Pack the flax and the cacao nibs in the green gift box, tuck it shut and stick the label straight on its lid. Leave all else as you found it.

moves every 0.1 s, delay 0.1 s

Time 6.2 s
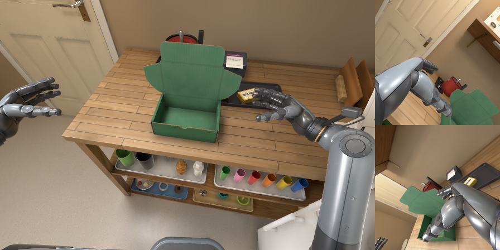C552 R550590342403508521522516596096t517487622i529606624m506607625r482607621e567623231 L412580338586512549549502413096t517513622i529394624m506393625r482393621e411611215 E502552

hold
R500497500 L500497500
R500490500e500491500 L500490500e500491500
R500482500e500482500 L500482500e500482500
R500478500e500478500 L500478500e500478500
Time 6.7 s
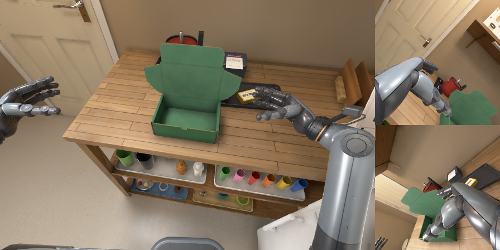C552 R550589342403508521522516596096t517487622i529606624m506607625r482607621e567624231 L412579338586512549549502413096t517513622i529394624m506393625r482393621e411612215 E502552

R500480500e500479499 L500480500e500479500
R500485500e499482499 L500485500e501482499
Re499490499 L500493500e501491499
R500499500
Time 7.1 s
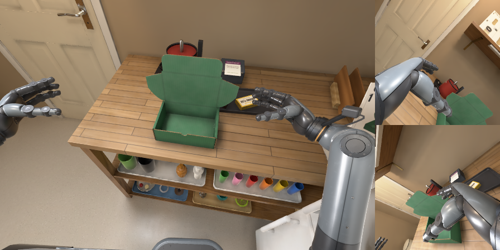C552 R550590342403508521522516596096t517487622i529606624m506607625r482607621e567623231 L412580338586512549549502413096t517513622i529394624m506393625r482393621e411611215 E502552

hold
hold
hold
hold
B500500504
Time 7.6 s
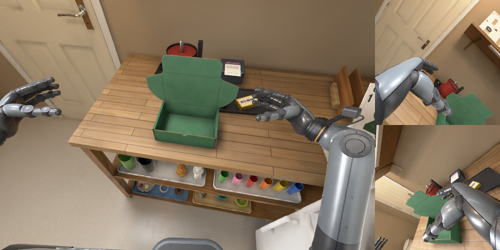C552 R550590342403508521522516596096t517487622i529606624m506607625r482607621e567623231 L412580338586512549549502413096t517513622i529394624m506393625r482393621e411611215 E502552

B500500511
B500500520
B500500528
L499500499 B500500535
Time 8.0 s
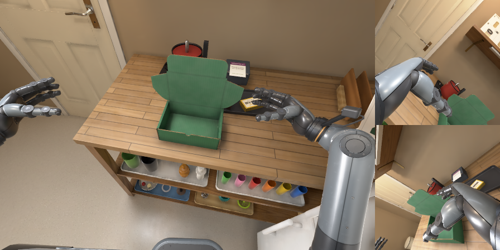C552 R550590342403508521522516596096t517487622i529606624m506607625r482607621e567623230 L412580338586512549549502413096t517513622i529394624m506393625r482393621e411611216 E502552

R499500500 L499500499 B500500542
B500500548
B500500554
L499500499 B500500560
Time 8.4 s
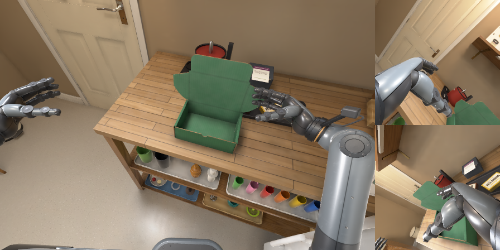C552 R550590342403508521522516596096t517487622i529606624m506607625r482607621e567623229 L412580338586512549549502413096t517513622i529394624m506393625r482393621e411611217 E502552

R499499500 B500500566
B500500570
B500500574
R500500500 B500500578
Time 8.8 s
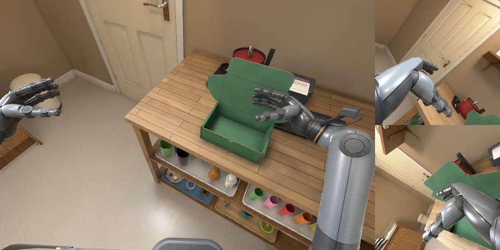C552 R550590342403508521522516596096t517487622i529606624m506607625r482607621e567623229 L411580338586512549549502413096t517513622i529394624m506393625r482393621e411611217 E502552

B500500581
B500500583
B500500584
B500500585
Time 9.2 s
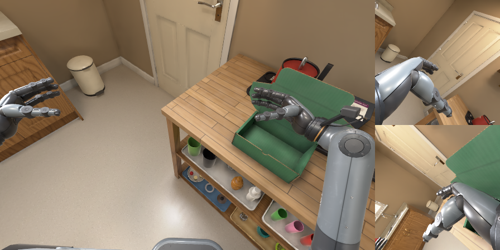C552 R550590342403508521522516596096t517487622i529606624m506607625r482607621e567623228 L411580338586512549549502413096t517513622i529394624m506393625r482393621e411611218 E502552

R500500500 B500500585
B500500583
B500500582
B500500579
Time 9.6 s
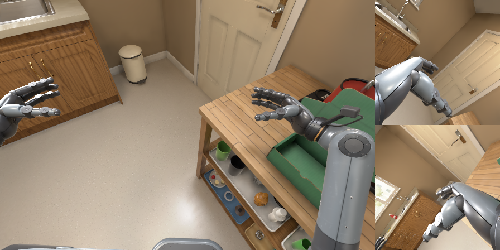C552 R550590343403508521522516596096t517487622i529606624m506607625r482607621e567623229 L411580338586512549549502413096t517513622i529394624m506393625r482393621e411611218 E502552

B500500576
B500500572
B500500568
B500500563
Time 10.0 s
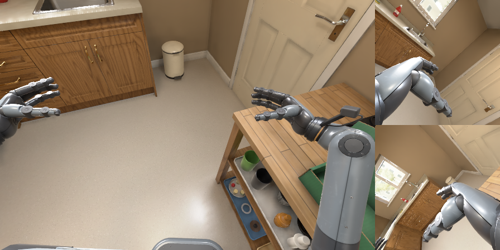C552 R550590343403508521522516596096t517487622i529606624m506607625r482607621e567623229 L411580338586512549549502413096t517513622i529394624m506393625r482393621e411611217 E502552

B500500557
B500500550
R501500499 B500500544
L501500501 B500500537
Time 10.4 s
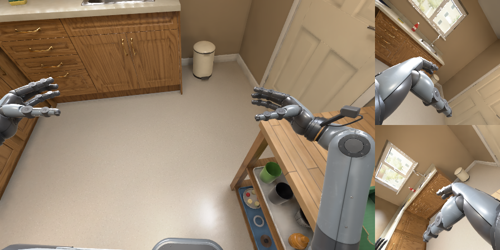C552 R550590342403508521522516596096t517487622i529606624m506607625r482607621e567623230 L411580338586512549549502413096t517513622i529394624m506393625r482393621e411611216 E502552

R501500500 B500500530
B500500521
R501500500 B500500514
L501500500 B500500506
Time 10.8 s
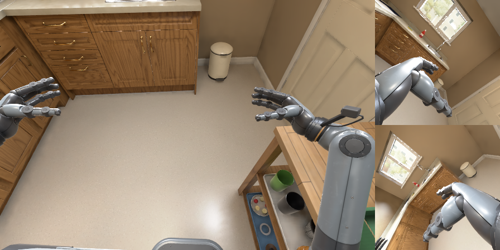C552 R550590342403508521522516596096t517487622i529606624m506607625r482607621e567623230 L412580338586512549549502413096t517513622i529394624m506393625r482393621e411611216 E502552

R501500499 B506500504
B518500508
B533500516
L500502506 B545501523
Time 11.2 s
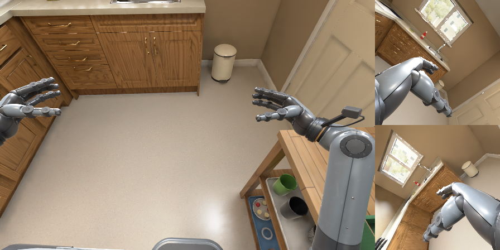C552 R550590343403508521522516596096t517487622i529606624m506607625r482607621e566623230 L412580339586512549549503413096t517513622i529394624m506393625r482393621e411611216 E502552

R499502506 L499502505 B554501528
L499501502 B558502530
B558502529
B553501526
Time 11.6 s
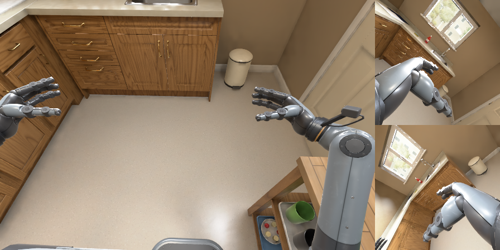C552 R550590342403508521522516596096t517487622i529606624m506607625r482607621e566623226 L412580338586512549549502413096t517513622i529394624m506393625r482393621e411611213 E502552

B543501519
B531501515
L501498497 B517500509
B505500499
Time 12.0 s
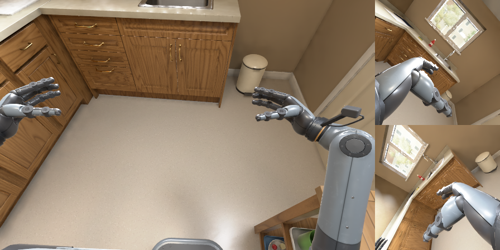C553 R550590342403508521522517596096t517487622i529606623m506607625r482607621e567623228 L412581338586512549549502413096t517513622i529394623m506393625r482393621e411610213 E502552

B499500491
R501499497 B499500485
B500500478
R501501502 B500500472
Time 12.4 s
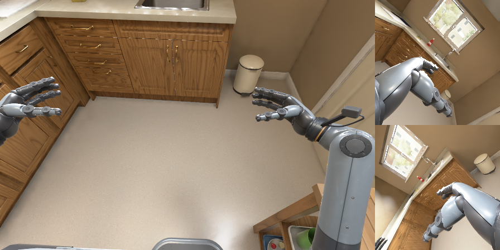C552 R550590342403508521522516596096t517487622i529606623m506607625r482607621e567623232 L412580338586512549549503413096t517513622i529394623m506393625r482393621e411611215 E502552

B500500465
B500500459
L501499499 B500500453
R501500500 B500500447
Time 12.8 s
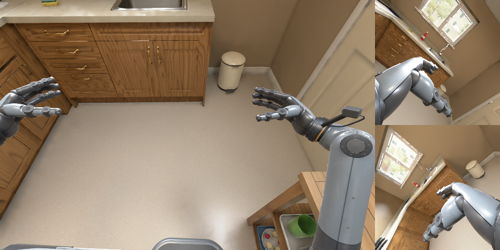C552 R550590342403508521522516596096t517487622i529606623m506607625r482607621e567623232 L412580338586512549549502413096t517513622i529394623m506393625r482393621e411611214 E502552

L501500501 B500500442
B500500437
R501500499 L501500500 B500500433
B500500428
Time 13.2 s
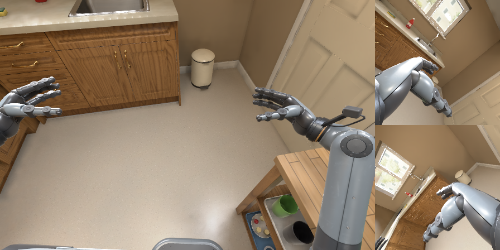C552 R551590342403508521522516596096t517487622i529606623m506607625r482607621e567623232 L412580338586512549549502413096t517513622i529394623m506393625r482393621e412611213 E502552

B500500424
B500500421
B500500419
B500500417
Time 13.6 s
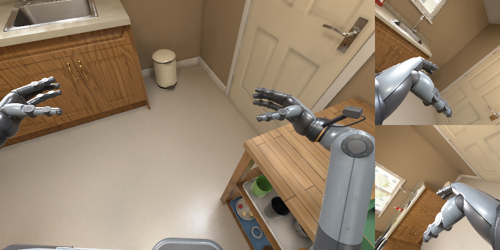C552 R551590342403508521522516596096t517487622i529606623m506607625r482607621e567623232 L412580339586512549549502413096t517513622i529394623m506393625r482393621e412611213 E502552

B500500415
B500500414
B500500413
B500500414
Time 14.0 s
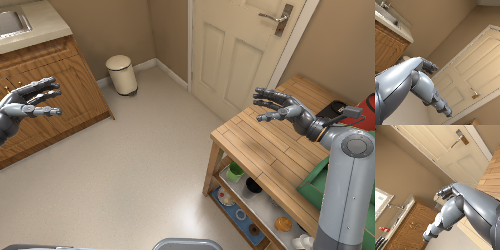C552 R551590342403508521522516596096t517487622i529606623m506607625r482607621e567623232 L412580339586512549549502413096t517513622i529394623m506393625r482393621e412611212 E502552

B500500415
B500500417
B500500419
B500500421
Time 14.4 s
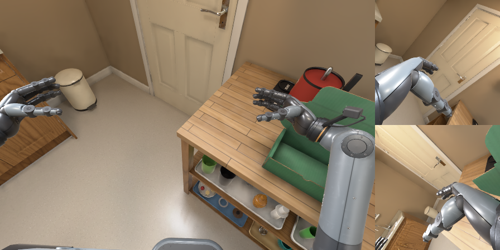C552 R551590342403508521522516596096t517487622i529606623m506607625r482607621e567623232 L412580339586512549549502413096t517513622i529394623m506393625r482393621e412611213 E502552

B500500425
B500500428
B500500433
B500500437
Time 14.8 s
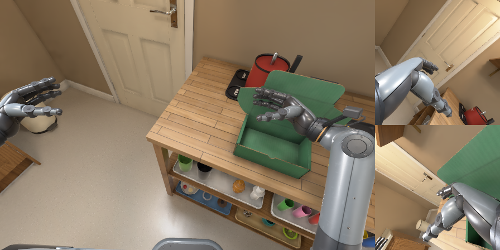C552 R551590342403508521522516596096t517487622i529606623m506607625r482607621e567623232 L412580339586512549549502413096t517513622i529394623m506393625r482393621e412611213 E502552

B500500442
B500500448
R499500500 B500500454
B500500460
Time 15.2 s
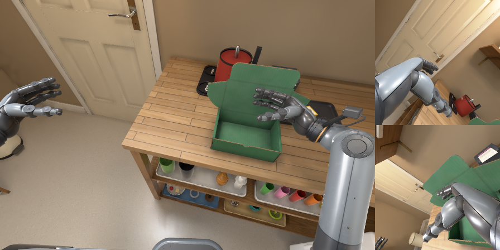C552 R551590342403508521522516596096t517487622i529606623m506607625r482607621e567623232 L412580339586512549549502413096t517513622i529394623m506393625r482393621e411611214 E502552

L499500499 B500500467
B500500474
B500500480
R499500500 L499500500 B500500486
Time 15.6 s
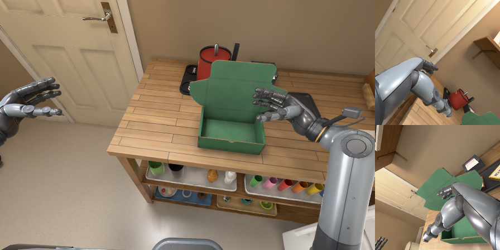C552 R550590342403508521522516596096t517487622i529606623m506607625r482607621e567623231 L412580338586512549549502413096t517513622i529394623m506393625r482393621e411611214 E502552

B500500493
hold
hold
hold
hold
